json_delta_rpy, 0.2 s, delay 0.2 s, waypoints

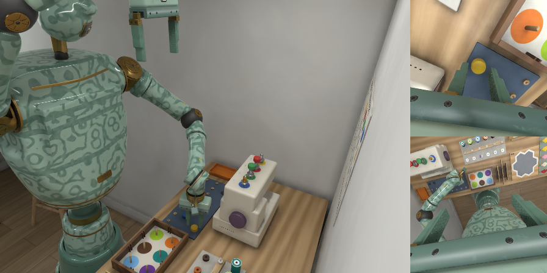R 382 11 712, 6 0 -100, 0 -100 0, 110. L 396 176 50, 0 -1 -100, -96 -28 0, 35. Base. Camera 801 -520 847, -42 78 -46, 87 50 4

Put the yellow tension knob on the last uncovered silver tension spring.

{"right": {"position": {"x": -0.1, "y": -0.3, "z": 0.3}}, "left": {"position": {"x": 0.0, "y": 0.0, "z": -15.0}, "rotation": {"roll": 0.0, "pitch": -0.1, "yaw": -0.1}}, "base": {"forward": -0.1, "left": -0.1, "turn_left": 0.0}}
